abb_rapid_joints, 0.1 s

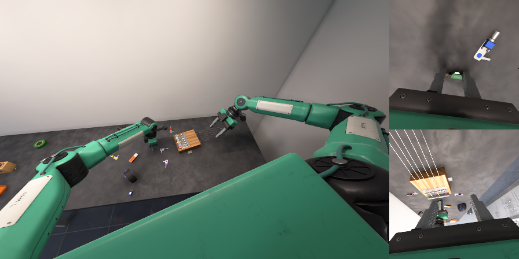R joints 48 71 -69 105 111 -57 -72, 499 -309 179, 0 64 -77, -100 1 0, 66. L joints 63 10 -93 60 65 -77 146, 643 54 13, -1 13 -99, -100 0 1, 34. Torso joints 815. Base. Head -22 51. Camera 126 -31 760, 57 -23 -78, -38 -93 0
T_ROB_R: MoveAbsJ [48.4,70.7,-68.9,104.6,110.9,-57.4,-71.8], vmax, fine, tool0;
T_ROB_R: g_MoveTo 66.2;
T_ROB_L: MoveAbsJ [62.7,9.9,-92.9,59.9,65.5,-76.5,145.5], vmax, fine, tool0;
T_ROB_L: g_MoveTo 34.3;
Set_torso [815.3];
Set_base [0.0,0.0,0.0];
Set_head [-22.1,51.4];

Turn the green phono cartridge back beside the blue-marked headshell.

T_ROB_L: MoveAbsJ [62.7,10.2,-92.9,60.4,65.1,-76.2,145.9], vmax, fine, tool0;
T_ROB_L: g_MoveTo 31.2;
